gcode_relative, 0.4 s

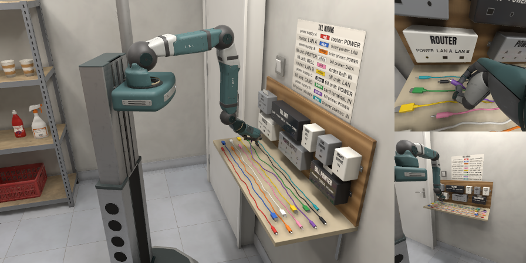R 485 311 930, -1 55 -84, 99 -10 -7, 0, tips 18 36 106, 18 56 108, 6 45 63. Base. Camera 463 -1188 1664, -15 90 -41, 99 15 -3

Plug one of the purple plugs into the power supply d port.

G91 G1 X23.5 Y-58.9 Z11.6 A1.3 B7.5 C-13.6 S0.0
